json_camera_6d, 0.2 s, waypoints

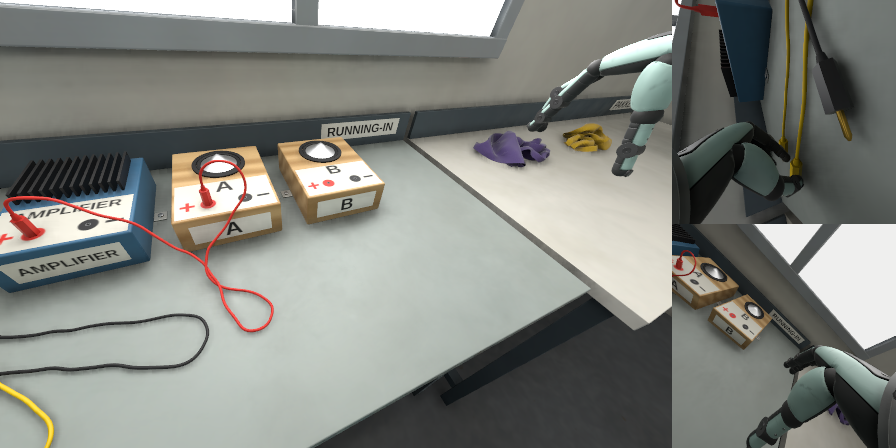R 261 -89 273, -10 72 69, -28 -68 68, 81, tips 13 -10 103, 18 89 104, 3 90 105. L -663 76 324, -68 22 70, -48 57 -66, 12, tips 13 -22 104, 13 -57 105, 5 -37 62. Base. Head -17 25. Camera 359, 10 -72 -69
{"right": {"position": [0.261, -0.089, 0.273], "rotation": [-0.956, 0.124, -0.266, -0.276, -0.684, 0.675], "gripper": 0.081, "thumb": [0.013, -0.010, 0.103], "index": [0.018, 0.089, 0.104], "middle": [0.003, 0.090, 0.105]}, "left": {"position": [-0.663, 0.076, 0.324], "rotation": [0.547, 0.787, 0.284, -0.484, 0.575, -0.660], "gripper": 0.012, "thumb": [0.013, -0.022, 0.104], "index": [0.013, -0.057, 0.105], "middle": [0.005, -0.037, 0.062]}, "base": [0.000, 0.000, 0.000], "head": [-0.298, 0.439]}

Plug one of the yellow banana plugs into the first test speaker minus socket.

{"right": {"position": [0.261, -0.089, 0.273], "rotation": [-0.956, 0.123, -0.267, -0.276, -0.684, 0.675], "gripper": 0.081, "thumb": [0.013, -0.010, 0.103], "index": [0.018, 0.089, 0.104], "middle": [0.003, 0.090, 0.105]}, "left": {"position": [-0.663, 0.081, 0.328], "rotation": [0.547, 0.788, 0.284, -0.484, 0.574, -0.660], "gripper": 0.016, "thumb": [0.013, -0.019, 0.104], "index": [0.013, -0.059, 0.105], "middle": [0.005, -0.037, 0.062]}, "base": [0.000, 0.000, 0.000], "head": [-0.298, 0.439]}
